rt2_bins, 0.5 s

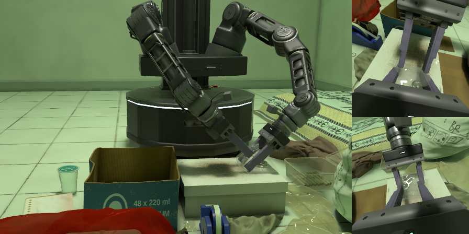R 605 81 160, 1 71 -70, 100 -1 0, 46. L 607 83 118, 0 -71 -71, -100 1 0, 59. Camera 1707 -281 511, -97 12 -21, 12 99 1

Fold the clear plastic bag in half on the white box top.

0 128 128 128 128 128 128 148 128 128 128 128 128 128 117
